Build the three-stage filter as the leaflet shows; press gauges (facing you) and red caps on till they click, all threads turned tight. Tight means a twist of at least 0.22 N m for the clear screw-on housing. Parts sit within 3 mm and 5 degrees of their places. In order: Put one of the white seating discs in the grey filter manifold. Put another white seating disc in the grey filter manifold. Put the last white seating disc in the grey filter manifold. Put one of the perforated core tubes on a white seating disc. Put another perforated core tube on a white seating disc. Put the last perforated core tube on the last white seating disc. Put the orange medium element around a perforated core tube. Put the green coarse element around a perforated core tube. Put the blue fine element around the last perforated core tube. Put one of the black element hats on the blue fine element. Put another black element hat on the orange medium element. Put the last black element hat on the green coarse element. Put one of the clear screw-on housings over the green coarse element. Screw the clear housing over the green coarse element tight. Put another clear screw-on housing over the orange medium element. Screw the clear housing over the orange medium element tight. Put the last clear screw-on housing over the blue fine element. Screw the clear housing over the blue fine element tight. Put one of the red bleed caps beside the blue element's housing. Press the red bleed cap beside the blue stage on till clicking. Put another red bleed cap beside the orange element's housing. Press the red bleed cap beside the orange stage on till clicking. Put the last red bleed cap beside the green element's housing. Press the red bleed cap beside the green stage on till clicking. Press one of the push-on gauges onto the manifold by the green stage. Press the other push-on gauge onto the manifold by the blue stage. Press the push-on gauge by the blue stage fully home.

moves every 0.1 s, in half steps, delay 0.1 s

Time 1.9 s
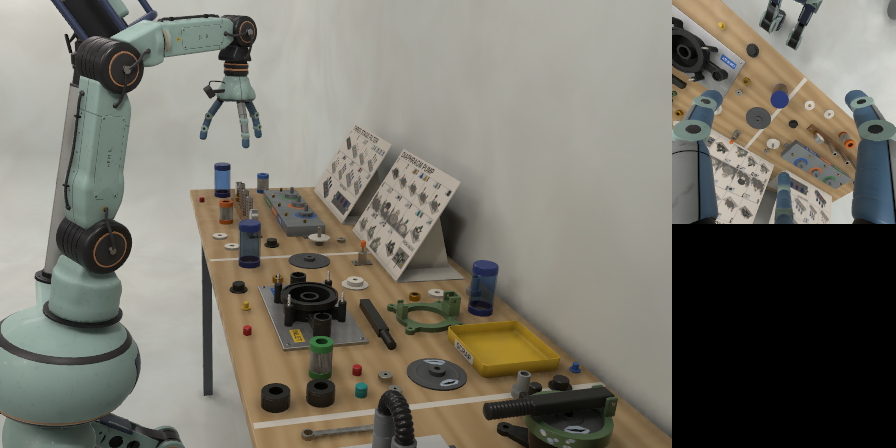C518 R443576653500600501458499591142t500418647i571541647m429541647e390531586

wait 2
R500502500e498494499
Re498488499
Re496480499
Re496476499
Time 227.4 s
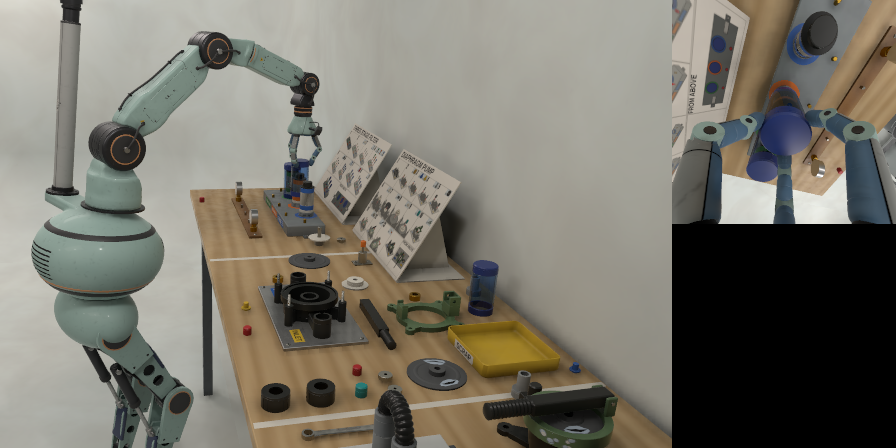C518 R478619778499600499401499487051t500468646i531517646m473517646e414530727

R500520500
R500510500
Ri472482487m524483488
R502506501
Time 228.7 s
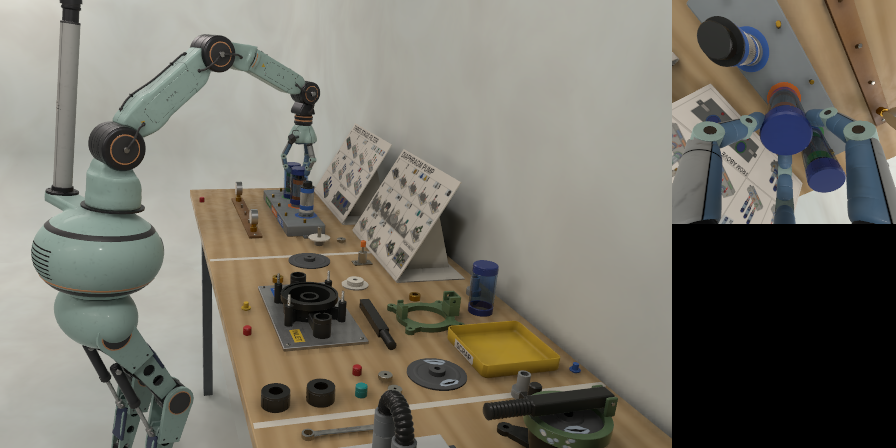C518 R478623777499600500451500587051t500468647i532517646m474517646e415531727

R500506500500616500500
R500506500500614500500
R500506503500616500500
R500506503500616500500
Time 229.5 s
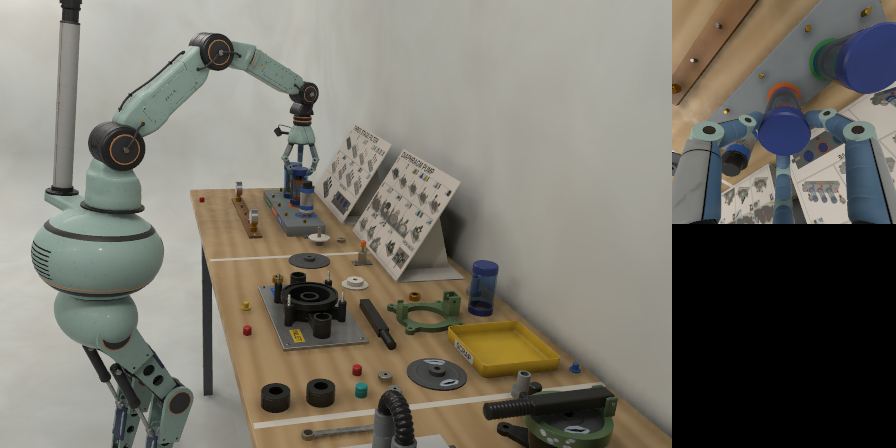C518 R478623777500600501593499536051t500466647i530517646m472515646e414530726

R500506503500614500500
R499506504500614500500
R499506504500614497500
R502506504500614497500
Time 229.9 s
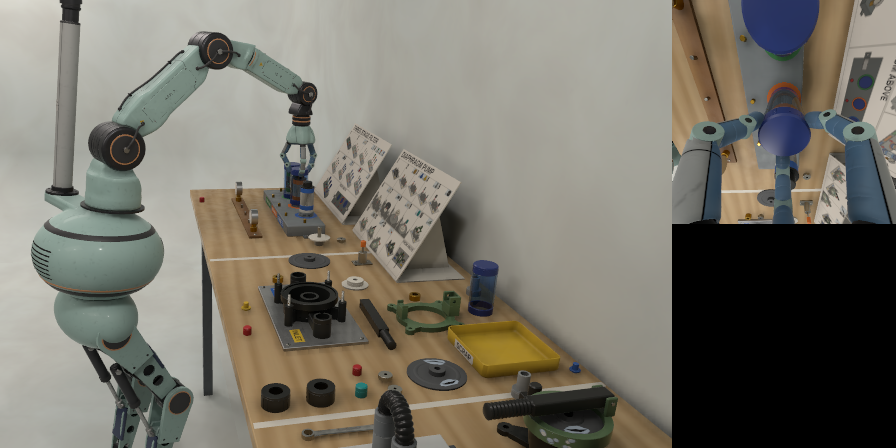C518 R477624777501600501589499454051t500467647i529518646m471515646e414529726

R502506504498616499500
R502506504500616500500
R502506504500614497500
R502506504498614499500
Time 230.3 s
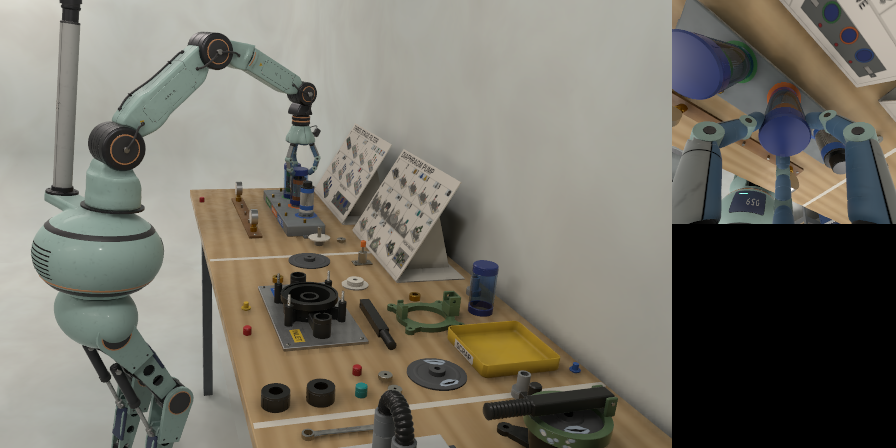C518 R477624777501600500523500403051t500467647i529518646m471515646e414530727

R502506504498616499500
R502506504498614499500t501523491i475482488
R502506504498608499500
R502506504498566499500
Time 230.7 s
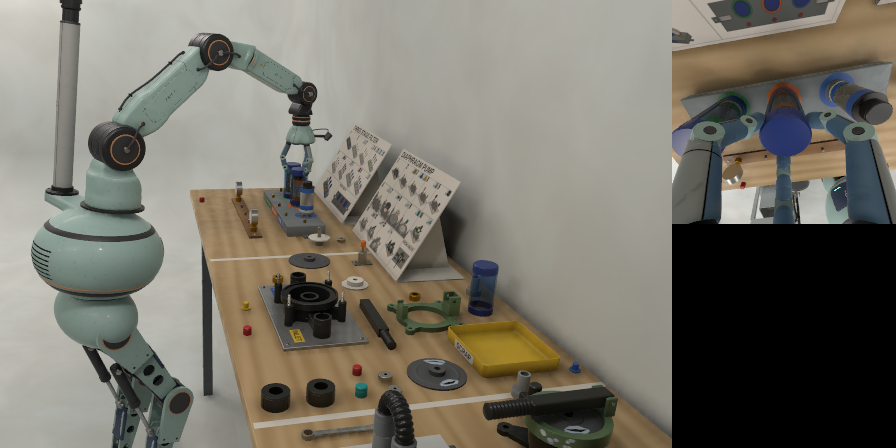C518 R477624778500600499443499418051t500468646i530518646m471516646e414531727

R502506501500524500500
R502506501500506500500
hold
hold
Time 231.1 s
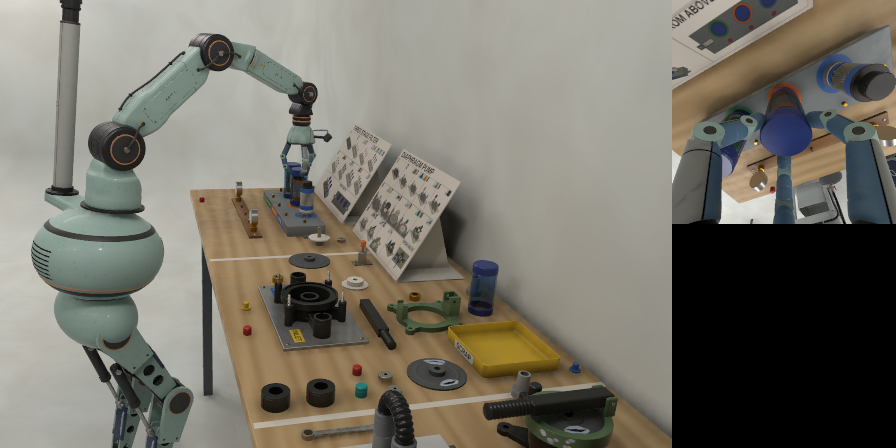C518 R477624778500600499435499424051t500468646i530518646m472517646e414531727

R502506501500498500500t501517494i480485492m519488492
Rt500506498i493495498m507496498
R502506501500496500500t500499500i501500500m499501500
R502506501500486500500t500497500i503501500m498502500
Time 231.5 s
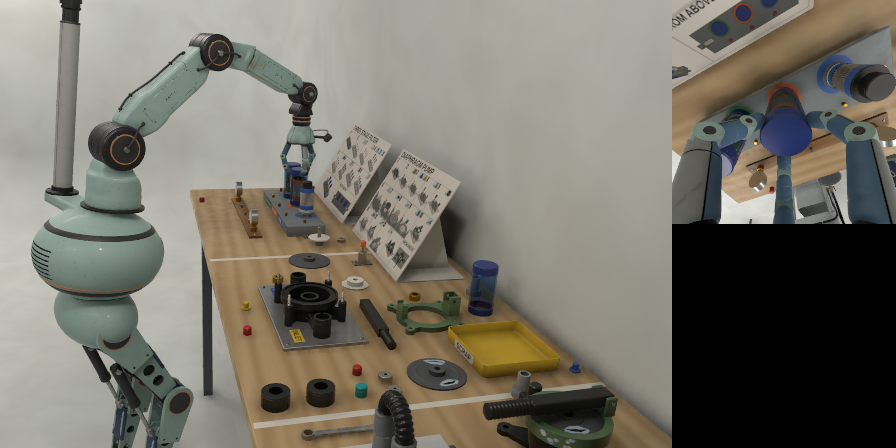C518 R477624778500600499436500423053t500467646i531520646m471517647e414531727

R500506500500446500500t500495500i504502500m496502500
R500504500500404500500t500492500i506502500m494503500
R498500499500384500500t500494500i504501500
R500498497500380500500i501499500
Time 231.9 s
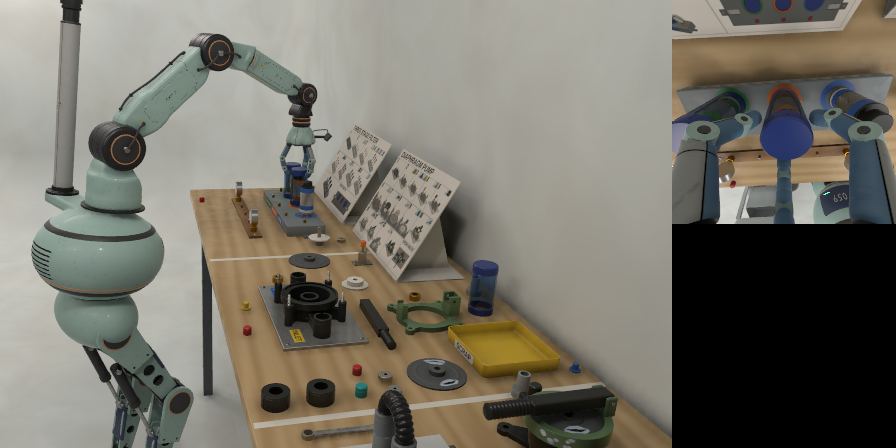C518 R477625778501600499480500402064t500461646i536521646m466520647e414531727

R501498498502382501500m499500500
R501498498500382503500
R501500498499380502500m501500500
R502500501500382500500
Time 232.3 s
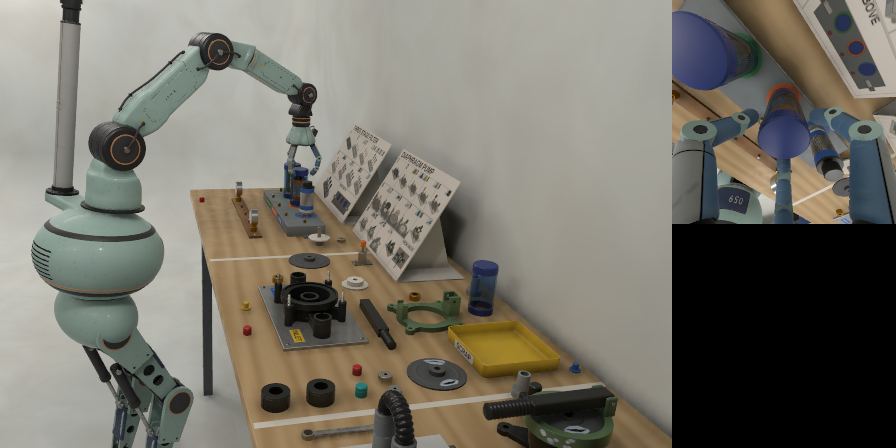C518 R477624777501600500564499424066t500459646i536520646m464520647e414530727

R502500501502384501500
R501498498500382503500
R501500498500380503500
R500500500502382501500
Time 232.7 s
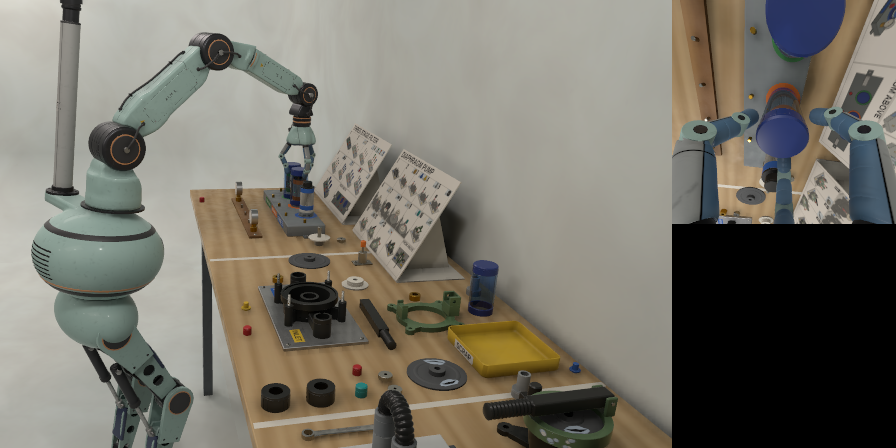C518 R478624777500600501599500514066t500459646i536520646m465521647e414530727

R500500500500384500500
R500500500500382500500
R502500501500380500500
R502500501500382500500
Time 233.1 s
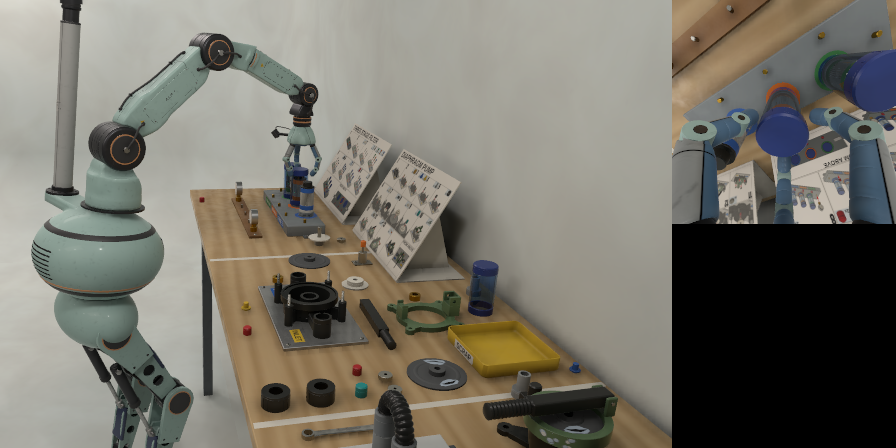C518 R478624778500600501561499579066t500459646i536520646m465521647e414530727

R500500500499382502500
R499500502499382502500
R499500502500382500500
R500500500502382501500
